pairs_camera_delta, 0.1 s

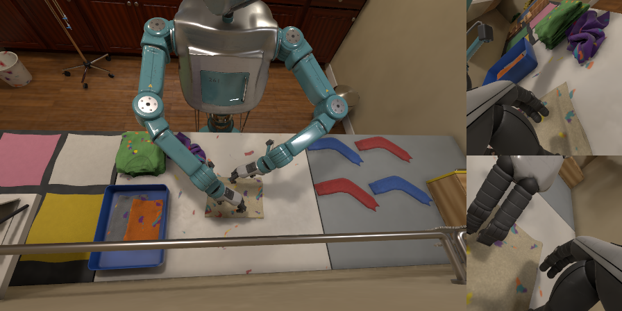R -15 198 829, -12 57 81, 96 26 -4, 62, tips 15 8 125, 22 85 125, 4 85 125. L 42 93 886, -9 45 89, 97 -17 19, 62, tips 15 -8 125, 21 -85 126, 4 -85 126. Base. Camera 905, 9 -45 -89

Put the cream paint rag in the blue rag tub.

R: position x=+18 y=+5 z=+7 rotation rx=-0.8 ry=-4.3 rz=-7.5 grip=+1 thumb thumb_x=+0 thumb_y=+0 thumb_z=+0 index index_x=+0 index_y=+0 index_z=+0 middle middle_x=+0 middle_y=+0 middle_z=+0 | L: position x=-18 y=+5 z=+5 rotation rx=-0.7 ry=+3.8 rz=+7.6 grip=-1 thumb thumb_x=+0 thumb_y=+0 thumb_z=+0 index index_x=+0 index_y=+0 index_z=+0 middle middle_x=+0 middle_y=+0 middle_z=+0 | base forward=+0 left=+0 turn_left=+0.0
